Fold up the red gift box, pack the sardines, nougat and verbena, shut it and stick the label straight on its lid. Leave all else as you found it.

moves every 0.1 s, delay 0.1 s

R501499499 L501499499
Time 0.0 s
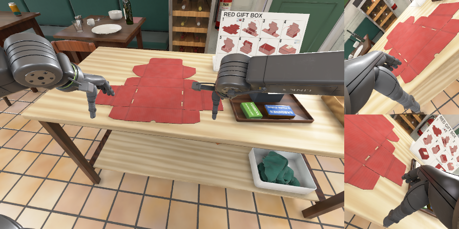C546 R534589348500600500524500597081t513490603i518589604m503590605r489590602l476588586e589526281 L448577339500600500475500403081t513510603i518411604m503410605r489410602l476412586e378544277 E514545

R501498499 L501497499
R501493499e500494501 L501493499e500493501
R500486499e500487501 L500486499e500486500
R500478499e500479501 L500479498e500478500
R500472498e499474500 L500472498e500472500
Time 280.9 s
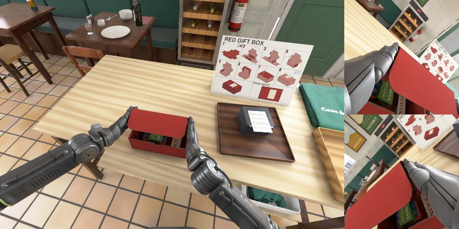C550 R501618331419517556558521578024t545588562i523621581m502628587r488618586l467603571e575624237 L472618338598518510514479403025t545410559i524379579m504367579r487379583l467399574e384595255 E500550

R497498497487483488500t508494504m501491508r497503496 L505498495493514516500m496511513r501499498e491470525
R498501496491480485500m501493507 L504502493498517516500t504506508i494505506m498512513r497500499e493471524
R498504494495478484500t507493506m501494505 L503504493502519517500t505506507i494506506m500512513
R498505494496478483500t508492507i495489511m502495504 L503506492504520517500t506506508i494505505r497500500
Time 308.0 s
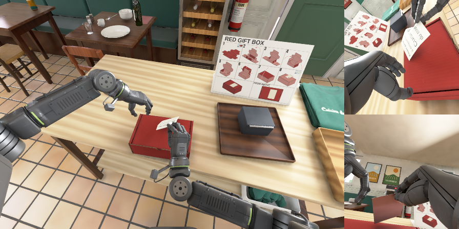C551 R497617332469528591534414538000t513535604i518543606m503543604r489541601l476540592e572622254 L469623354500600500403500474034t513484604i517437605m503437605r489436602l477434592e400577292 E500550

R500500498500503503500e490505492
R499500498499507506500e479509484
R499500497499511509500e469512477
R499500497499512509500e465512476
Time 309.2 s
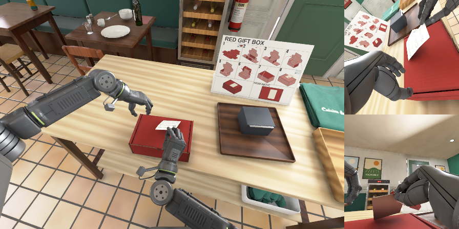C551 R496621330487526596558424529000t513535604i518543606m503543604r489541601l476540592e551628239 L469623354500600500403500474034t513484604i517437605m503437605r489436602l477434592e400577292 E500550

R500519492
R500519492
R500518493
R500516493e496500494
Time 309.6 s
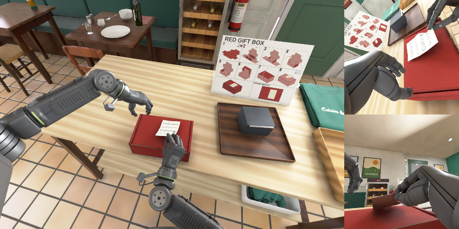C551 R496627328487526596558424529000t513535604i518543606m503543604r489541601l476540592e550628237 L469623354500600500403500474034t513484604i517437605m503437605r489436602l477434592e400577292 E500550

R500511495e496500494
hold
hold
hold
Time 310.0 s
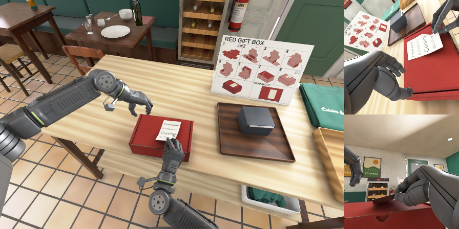C551 R495631326487526596558424529000t513535604i518543606m503544604r489541601l476540592e549628235 L469623354500600500403500474034t513484604i517437605m503437605r489436602l477434592e400577292 E500550

hold
R501500500500498500500
R501500500500496500500t503508497m500496498
R501500501500495500500t503509497i499494498
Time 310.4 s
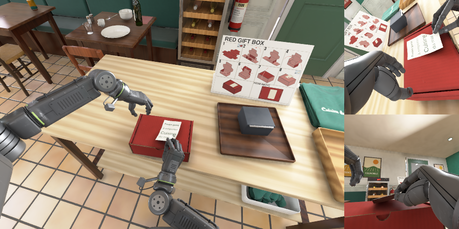C551 R495632326486526596558424529000t513535604i518543606m503544604r489541601l476540592e549628235 L469623354500600500403500474034t513484604i517437605m503437605r489436602l477434592e400577292 E500550

R501500501500495500500
R501500501500495500500t503506498i500496498m501497498
R501500500500495500500i500495498
R501500500500496500500t503508497
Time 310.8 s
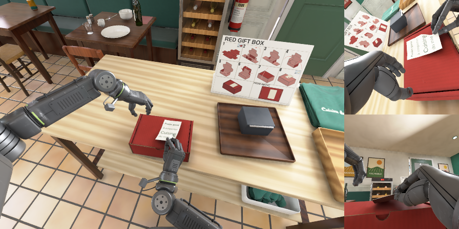C551 R495632327481526595556423532000t513535604i518543606m503544604r489541601l476540592e552628236 L469623354500600500403500474034t513484604i517437605m503437605r489436602l477434592e400577292 E500550

Rt502509497m500496498
Rr501499500
hold
Ri499494498
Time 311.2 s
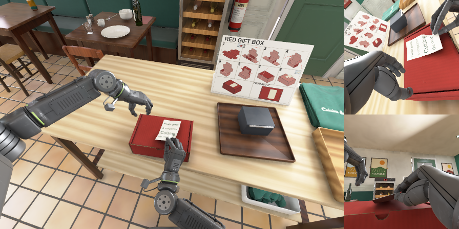C551 R495632327478526594555423534000t513535604i518543606m503544604r489541602l476540592e554628236 L469623354500600500403500474034t513484604i517437605m503437605r489436602l477434592e400577292 E500550

hold
R501495501
R502487503
R502480506
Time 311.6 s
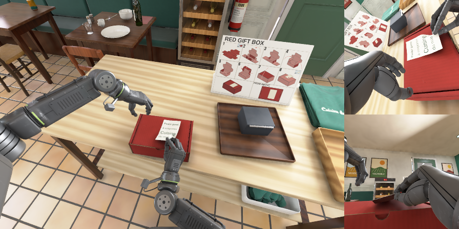C551 R495631327478526594554423534000t513535604i518543606m503544604r490541602l476540592e554628236 L469623354500600500403500474034t513484604i517437605m503437605r489436602l477434592e400577292 E500550

R502475507t502507497i499495498
R502474508t502505498m501498499r500501500
R501475509
R498478509
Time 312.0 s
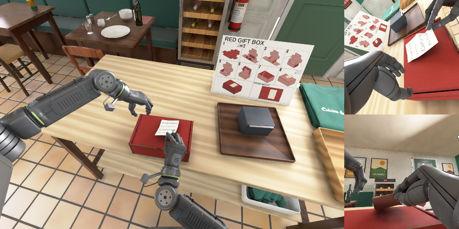C551 R495625329478526594555423534000t513535604i518543606m503542604r490540602l476540592e553628236 L469623354500600500403500474034t513484604i517437605m503437605r489436602l477434592e400577292 E500550

R494482508m500498499
R493487505
R494492502
hold
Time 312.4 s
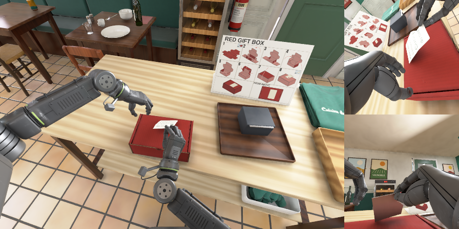C551 R494619332478526594555423534000t513535604i518543606m504542604r490541602l476540592e551628237 L469623354500600500403500474034t513484604i517437605m503437605r489436602l477434592e400577292 E500550

hold
hold
hold
R505501499
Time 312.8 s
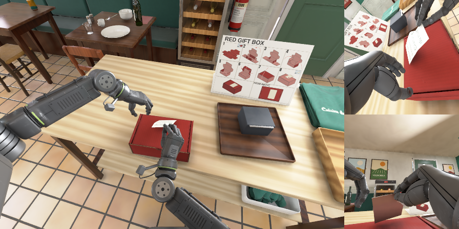C551 R493618332478526594555423534000t513535604i518543606m504542603r490541602l476540592e550628238 L469623354500600500403500474034t513484604i517437605m503437605r489436602l477434592e400577292 E500550

R509502499
R509507496e510500500
R506511493
R502515491
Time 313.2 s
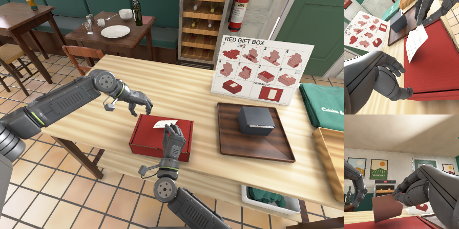C551 R495618332478526594555423534000t513535604i518543606m504542603r490541602l476540592e552628237 L469623354500600500403500474034t513484604i517437605m503437605r489436602l477434592e400577292 E500550

R500517490
R500517490
R499517490
R499516491
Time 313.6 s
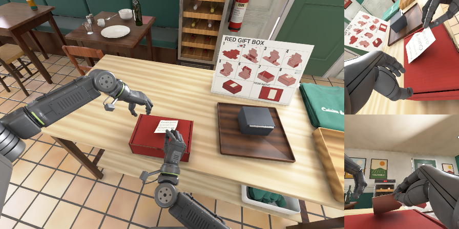C551 R495624329478526594555423534000t513535604i518543606m504542603r490541602l476540592e553628236 L469623354500600500403500474034t513484604i517437605m503437605r489436602l477434592e400577292 E500550

R500516492
R500515493
R500514494
R500510495
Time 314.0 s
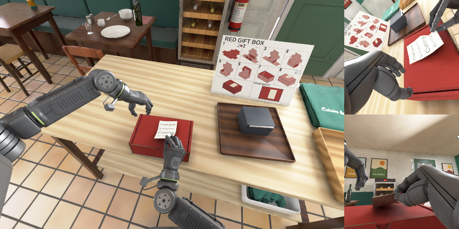C551 R495630327478526594555423534000t513535604i518543606m504542603r490541602l476540592e553628235 L469623354500600500403500474034t513484604i517437605m503437605r489436602l477434592e400577292 E500550

hold
hold
hold
hold
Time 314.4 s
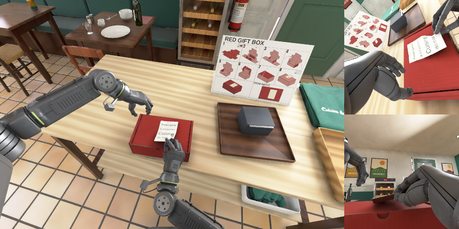C551 R494632326478526594555423534000t513535604i518543606m504543604r490541602l476540592e553628235 L469623354500600500403500474034t513484604i517437605m503437605r489436602l477434592e400577292 E500550

Rt502508497 L517502496
Rm500496498 L534505493e515503510
Rt502509497 L548507491e522503515
L553507490
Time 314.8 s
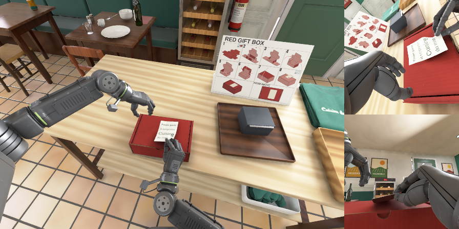C551 R495632326478526594554423534000t513535604i518543606m503543604r490541602l476540592e553628235 L473624353500600500403500474034t513484604i517437605m503437605r489436602l477434592e402578293 E500550

Ri499494498 L554510490
Rt502509497 L551513490
L542518492
L530520494
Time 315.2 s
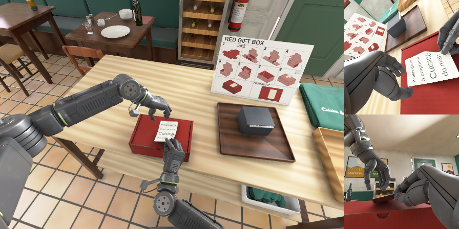C551 R494632326478526594555423534000t513535604i518543606m503543604r490541602l476540592e553628235 L489627350500600500403500474034t513484604i517437605m503437605r489436602l477434592e410579298 E500550

L517520496
Rt502508497i499495498 L508517498
Rt502509497i499494498 L503513497
Rt502507497i499495498 L500511495
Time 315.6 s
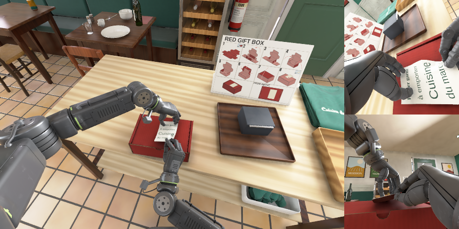C551 R494632326478526594555423534000t513535604i518543606m503543604r490541602l476540592e553628235 L497634349500600500403500475034t513484604i517437605m503437605r489436602l477434592e416584299 E500550

Rt502506498i500496498m501497498 L499507491
L498507487i500499500
Rm500497499 L498507488i501499500m501499501
hold
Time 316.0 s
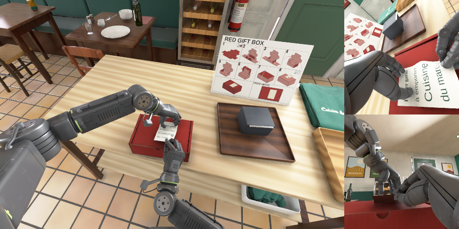C550 R494632326478526594555423534000t513534604i518542605m504543603r490541602l476540592e553628235 L497635347501600501403501474034t513484604i517437605m503437604r489436602l477434592e415584299 E500550

Lt502502501
Li502500501m501498502
Lt504503502
Lt505504502
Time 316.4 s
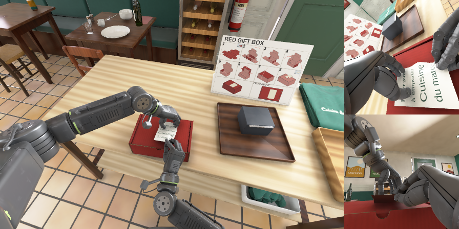C550 R494632326478526594555423534000t513534604i518541605m503542604r490541602l476540592e553628235 L497635346501600501403501474033t509482604i517436605m504437605r489436602l477434592e414584298 E500550

R500499500t501504499i500499500m500499500 Lt506504501i501501500
Rt500499500i500501500m500500501 Lt506505501m500498501
Rm500501500r500501500l500501500 Lt507505500
Rt500498500i500502501m500502500r500502500l500502500 Lt508506500
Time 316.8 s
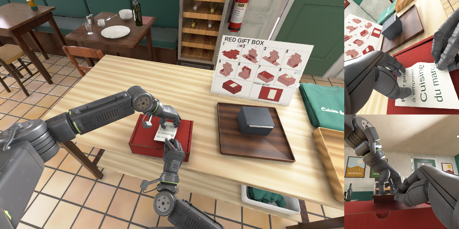C550 R494632326478526594555423534000t512533605i518541605m503543605r490541602l476540592e553628235 L497635346500600501403501474033t510482604i519437605m504438605r489436602l477434592e414584298 E500550

Rt500498500i500503501m500503499r500503500l500503500 Li499500500
Rt501497500i500505501m500504500r500504500l500504500 Lt509506501m500497501
Rt501490500i500513501m500509501r500507500l499514501
Rt501484499i500516500m500513501r500512500l500516500
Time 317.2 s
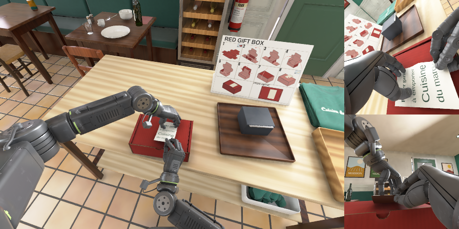C550 R494632326478526594555423534002t512530604i518543606m503546604r490545602l476543592e553628235 L497635346501600501403501475034t511484604i518437605m503438605r489436602l477434592e414584298 E500550

Rt502483499i500514500r500510500l500514500 Lt508505501
Rt503485499i500508499r500510501l501506499 Lm500496502
Rt504488500l501504499
Rt504488500r499503500
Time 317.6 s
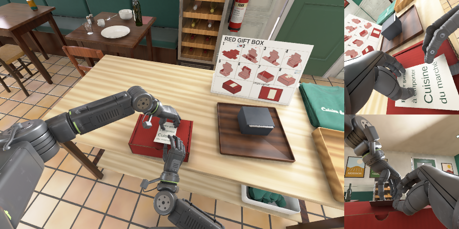C550 R495631327478526594555423534025t510521603i518558606m503558605r490556602l476558592e553628236 L497635346500600501403501475036t515486605i518437605m504438605r489436602l477434592e414584298 E500550

Rt504488501 Lt503502501m500495502
R498501498t504488501 Li499499501
R498501498t504488501 Lt501501501
Rt504488501 Lt500501500
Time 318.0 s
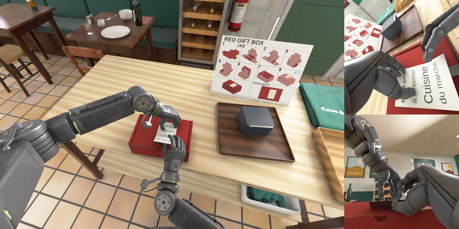C550 R495631327478526594555423534027t512519603i518559606m503558605r489559602l477561591e553628236 L497635346500600501403500475036t516486605i518437605m503438605r489436602l477434592e414584298 E500550

R498500499 L498507498m500495501
Rt503488501 Lt499500499i500498500m500495501
R498500499 Lm500494501
R499500499 Lt498499499
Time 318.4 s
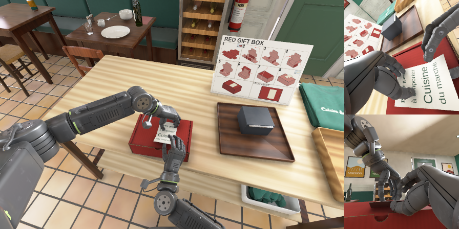C550 R494631327478526594555423534031t515514604i518559606m503558605r489559602l477561591e553628236 L497635346501600501403501474037t516486605i517437606m503437605r489436602l477434592e414584298 E500550

R501499495t499496501 Lt498499500i500499500
R504499488t498498501 Lt498499500m500496502
R505498481499499499500t497500501 Lt499496500i500502500m500499501
R506499476498498495500t496502500 Lt499492499i500505499m500502500
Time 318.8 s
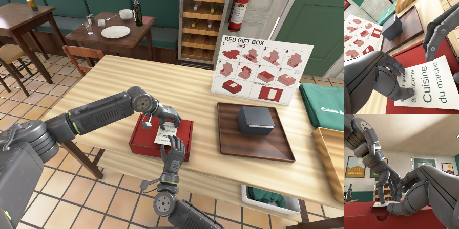C550 R495631325478526594555423534036t516510605i518559606m503558605r489559602l477561591e554628233 L497635346501600501403502474037t514486605i517436605m503436605r489436602l477434592e414584298 E500550

R505500477496495489500t496502500e522497485 Lt500488498i500507499m500503500
R504502479494492481500t497504500
R502503482492489475500t499506500 Lt500494499i500503500
R501504483490488471500t500507500 Lt499501500i501500500
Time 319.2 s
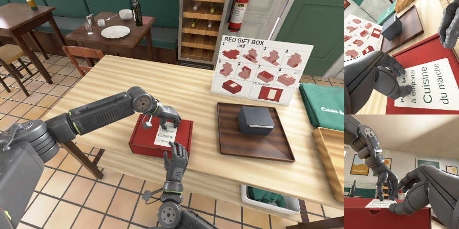C550 R496631318477532592545420540033t512513605i518559606m503558605r489559602l477561591e559628229 L497635346501600501403501474026t514477603i517440605m503437604r489436602l477434592e414585298 E500550

R500504483490487470500t501505499 Lt499510502i501496501m500499501
R499504484490487470500 Li501495501
R499509486492488472500 Li501494501m500499501
R498517489494490477500e513496496 Lt499508501m500499501
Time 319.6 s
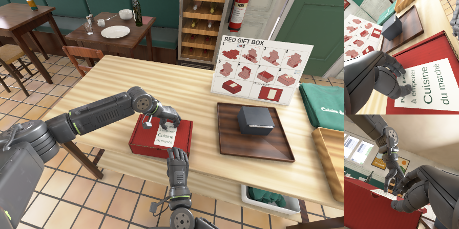C550 R496633312478550584512416553026t513520605i518559606m503558605r489559602l477561591e567626224 L497635346501600501403501474028t513479604i518440605m503437605r489436602l477434592e414585298 E500550

R496529493498493484500e508499504 Lt499508501i500494501
R495539499502496491500e501502513 Lt499509501
R496542505504499497500 Li500494501m501499502
R498536510 Lt500508501
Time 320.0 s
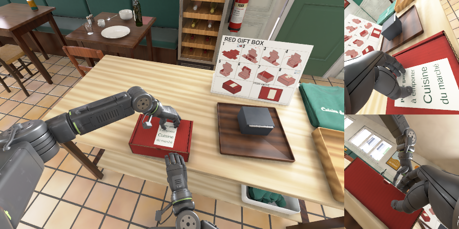C550 R495641310483558580489419557026t513520604i518559606m503558605r489559602l477561591e570625224 L497635346501600501403501474032t513482604i518438605m503437605r489436602l477434592e414584298 E500550

R500524510 Lt500507500
R501513507
hold
Lt499500500
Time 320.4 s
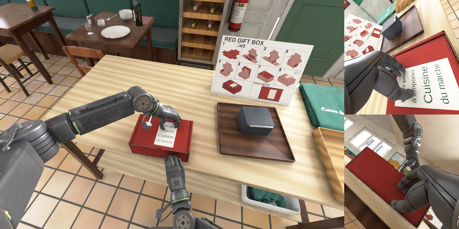C550 R495650313483556581488417554026t513520604i518559606m503558605r489559602l477561591e569626228 L497635346501600501403501474040t513489605i518436606m504437605r489436602l477434592e414584298 E500550

Lt500496500
Lt500495500
L499507497t500495500
L498507491t500495499
L496507484t501495499m500500501
L495507477t501495500i500498500
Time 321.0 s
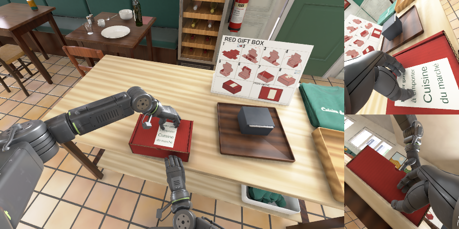C550 R495651313483556581488417555026t513520604i518559606m503558605r489559602l477561591e568626228 L497635345501600501403502474038t512485604i517434606m503436605r489436602l477434592e413585297 E500550

L494507474t500499500
L495507480t500501500i500502499
Lt500502500i500504500
Lt500503500i500504500
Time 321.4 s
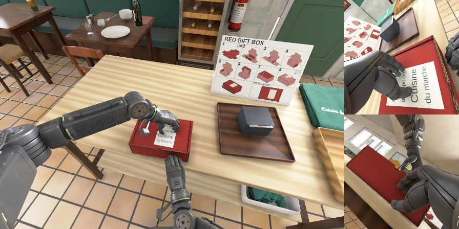C550 R495651313483556581488417555026t513520604i518559606m503558605r489559602l477561591e568626228 L495635339501600501403502474036t512483604i517432605m503436605r489436602l477434592e409585295 E500550

Li500504500
Li501504500
Lt501502501
L498506493499504502500i501505500
L496507486499511502500t501501501
